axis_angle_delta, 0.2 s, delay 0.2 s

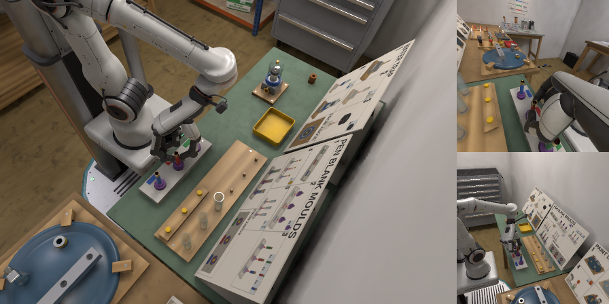R 340 -69 54, 28 -30 -91, -70 -71 2, 2, tips 25 49 154, 26 81 157, 9 64 89, -15 61 79, -31 59 72. Camera 673 -351 802, -27 45 -85, 81 58 6

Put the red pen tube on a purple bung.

position: 0.0 0.0 0.0; gripper: 1.3; thumb: 0.0 -0.8 0.0; index: -0.1 1.0 0.0; middle: 0.0 -0.1 0.8; ring: 0.0 -0.1 0.2; little: 0.0 0.0 0.4
